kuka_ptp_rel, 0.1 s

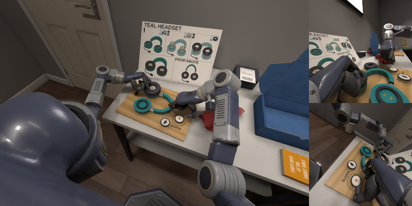R joints -40 55 21 54 22 -102 -65, 457 151 816, -14 -2 -99, -18 98 0, 31, tips 16 15 108, 16 79 108, 6 43 74, -10 40 66, -22 40 59. L joints 65 44 -37 52 103 -94 -57, 495 357 826, 9 -76 -64, -77 36 -53, 0, tips 21 -44 80, 17 -49 125, 6 -44 74, -10 -40 66, -22 -38 60. Torso joints 484. Base. Camera 95 45 1340, 52 36 -78, 57 -82 0

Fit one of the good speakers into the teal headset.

R: GRIP(31.4)
